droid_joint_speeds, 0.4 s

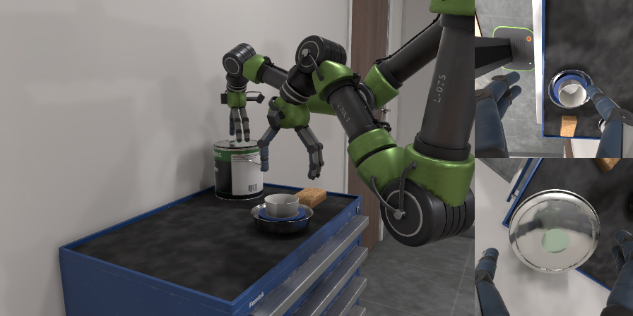R joints -4 43 72 -28 -89 -135, 735 -218 179, -2 4 -100, -69 72 4, 126, tips 0 -90 136, 12 90 136, -12 90 137. L joints -31 3 135 -18 -101 -161, 426 58 173, 0 0 -100, 100 -3 0, 100, tips 0 59 145, 12 -58 146, -12 -58 147. Torso joints 761. Camera 29 854 382, 54 -82 -20, -84 -55 -3

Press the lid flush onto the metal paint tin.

[-0.01, -0.01, 0.04, -0.03, -0.01, -0.01, 0.00, 0.000, -0.003, -0.001, 0.000, 0.000, 0.000, 0.000, 0.000, 0.000, 0.00, 0.00, 0.00, 0.00, 0.00, 0.00, 0.21, 0.000, 0.000, 0.000, 0.000, 0.000, 0.000, 0.000, 0.000, 0.000, 0.000]
